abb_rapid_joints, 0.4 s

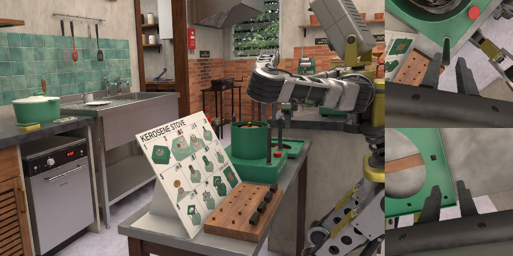R joints 117 82 -121 122 -89 85 40, 342 -349 868, 0 0 -100, -1 -100 0, 26. L joints 102 47 -77 126 110 -103 -163, 318 151 995, 0 0 -100, -91 -42 0, 24. Torso joints 333. Base. Camera 35 1324 1207, 44 -87 -20, -90 -44 -4
T_ROB_R: MoveAbsJ [117.1,81.6,-121.2,122.0,-89.2,84.5,39.6], vmax, fine, tool0;
T_ROB_R: g_MoveTo 26.1;
T_ROB_L: MoveAbsJ [101.5,46.7,-76.5,126.2,109.6,-102.5,-162.7], vmax, fine, tool0;
T_ROB_L: g_MoveTo 24.0;
Set_torso [332.9];
Set_base [0.0,0.0,0.0];

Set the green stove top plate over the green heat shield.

T_ROB_R: MoveAbsJ [116.9,81.7,-121.3,122.0,-89.3,84.3,39.6], vmax, fine, tool0;
T_ROB_L: MoveAbsJ [103.8,28.5,-80.7,111.8,107.4,-100.0,-142.7], vmax, fine, tool0;
T_ROB_L: g_MoveTo 27.0;
Set_torso [334.0];
Set_base [0.1,0.0,0.0];
